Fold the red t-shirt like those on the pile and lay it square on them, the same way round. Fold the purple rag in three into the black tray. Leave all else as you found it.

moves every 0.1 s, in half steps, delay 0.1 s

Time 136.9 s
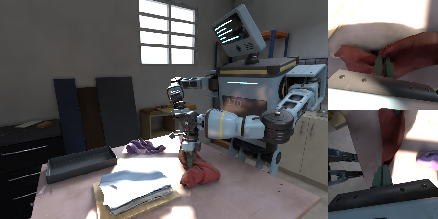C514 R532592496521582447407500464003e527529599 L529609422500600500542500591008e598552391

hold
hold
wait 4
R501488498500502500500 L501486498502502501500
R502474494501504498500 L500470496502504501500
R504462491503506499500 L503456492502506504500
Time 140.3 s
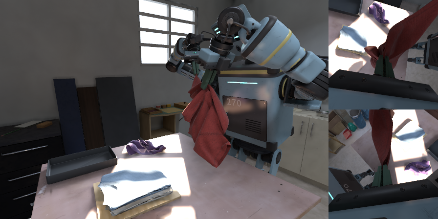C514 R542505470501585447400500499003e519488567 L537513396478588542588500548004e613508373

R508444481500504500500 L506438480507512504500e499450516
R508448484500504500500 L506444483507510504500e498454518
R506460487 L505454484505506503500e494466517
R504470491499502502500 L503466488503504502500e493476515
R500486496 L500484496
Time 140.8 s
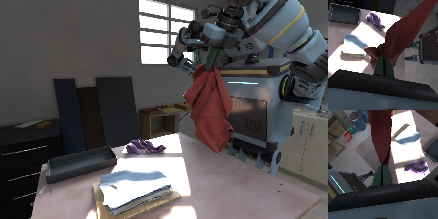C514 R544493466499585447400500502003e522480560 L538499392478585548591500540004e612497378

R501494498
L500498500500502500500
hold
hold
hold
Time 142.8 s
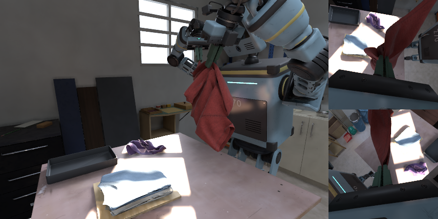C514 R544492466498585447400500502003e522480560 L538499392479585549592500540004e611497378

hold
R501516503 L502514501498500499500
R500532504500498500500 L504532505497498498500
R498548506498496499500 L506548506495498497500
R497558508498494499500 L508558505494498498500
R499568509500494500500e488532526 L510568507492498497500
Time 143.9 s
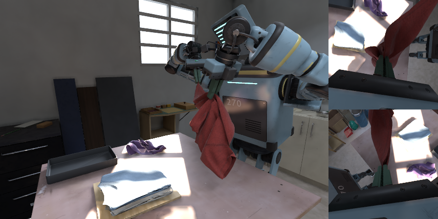C514 R543524470504584446400500493003e516496570 L542530395482591537590500544004e620514367

R499576509500494500500 L512576508491496496500
R499578509500492500500 L511578509491496496500
R498578511500492500500 L509578508492498495500
R497576512500492500500e499538521 L507576512492498495500
R492574519500492500500e505534529 L498570518489494495500
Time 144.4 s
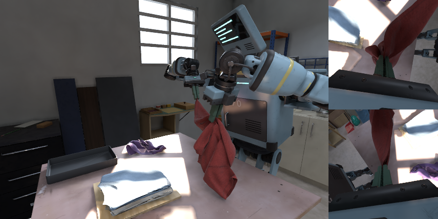C514 R543543472507584446401500487003e515506574 L544549397485594529588500547004e623522365

R485570526498490499500 L490566527487492494500
R482570531498490499500 L483568534487492491500
R478566534498490499500 L479564536487492491500
R477566535498488499500 L477562535487492491500e460510524
R478566534497488501500 L478564534487492491500e459510526
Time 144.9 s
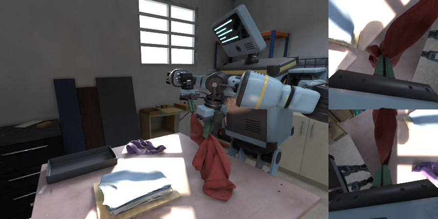C514 R539562480513583446403501477003e517517584 L541568406490598517585499553004e617528368

R478566534499488502500 L480562535485492493500
R478566534500488500500 L480562535485492493500
R479560532498490499500 L479556532488492492500
R482554529498492499500 L483552530490492493500
R486542522499494502500 L488540523492494495500
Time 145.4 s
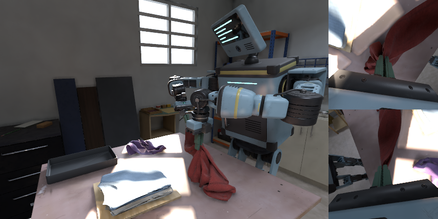C514 R533581490520582446406501466003e525526596 L534586416498600503580499560004e604533378

R490532515499494502500 L490530515493496496500
R495518508 L495516508
hold
L500498500
hold
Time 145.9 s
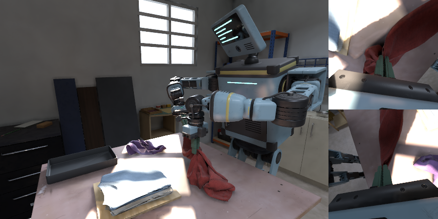C514 R532586493521582446407500464003e526528598 L533590418500600500579500562004e601535382

hold
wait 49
R499498502 L499498502504498505500
R499496502 L498492506511498509500
R498492503 L497488508515498514500
R498490503 L496484509520498517500
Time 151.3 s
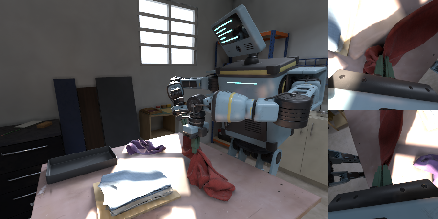C514 R531585493521582446407500464003e526527598 L533589419495600506578500562004e604536379

R497490505 L494482513525496521500e537510472
R497490505 L496480514526496522500
R497490505 L496478514528496523500
R498492506 L496480514528496523500
R496490507 L494476513527496525500
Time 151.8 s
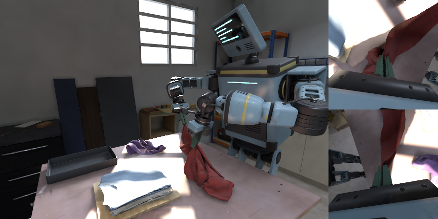C514 R531583494521582446407500464003e528526599 L531584422475593528576501565004e614541372

R496488507 L494476513527498525500
R497490505 L494476513528498523500
R497490505 L494474513528496523500
R498490506 L494474513525496524500
R498488506 L494474513525496524500
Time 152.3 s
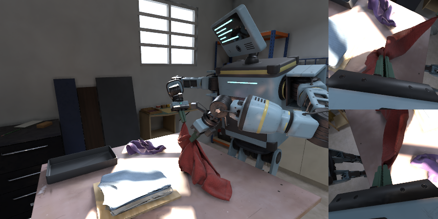C514 R530580496521582446407500464003e529526601 L530577425456577546574501568004e623547368

R497488505 L497474512528496523500
R496490507 L498474511528496523500e535528494
R497492505 L496474509525496524500
R497492505 L496476509522498521500
R498492503 L498482506518498516500
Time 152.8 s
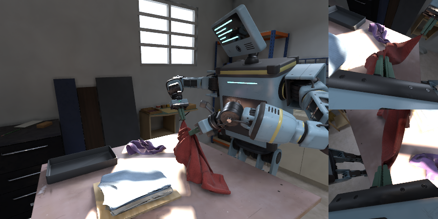C514 R529577497521582446407500464003e530526602 L529570428439550561571501570004e633557367

R498494503 L498488503512498510500
L498492503508498505500
hold
hold
hold
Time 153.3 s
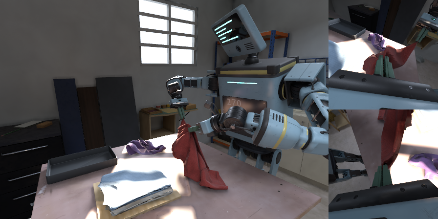C514 R528576498521582446407500464003e531525603 L528567429435540564570500571004e635559367

hold
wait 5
R497488493 L502490494497502498500
R493474486 L503478485493502496500
R487462480500498500500 L501466477493504493500
R485454476e479482477 L503460473491504492500
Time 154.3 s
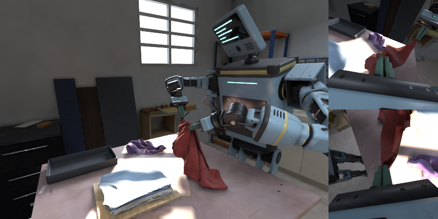C514 R527572496521582446407500463003e529525602 L529564427437544564571501570004e635557367

R482444472500498500500 L502454471489506491500
R482438469 L503450466488506490500
R483438468500498500500 L503448466488506490500
R481438466 L503446466486506489500
R480438468500498500500 L503446466486506489500
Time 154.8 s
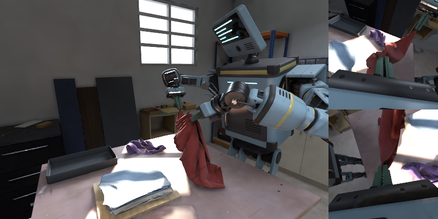C514 R522554487522582447408500462003e521519591 L530549417446558561575501566004e629543364

R480440468 L503448466489506488500e479446499
R476446463500496500500 L505458463488506490500
R473456457e476474449 L506466458488508490500
R469470449500496500500e476476444 L505482456488508490500
R462482444500494500500e475482439 L507494452488506492500
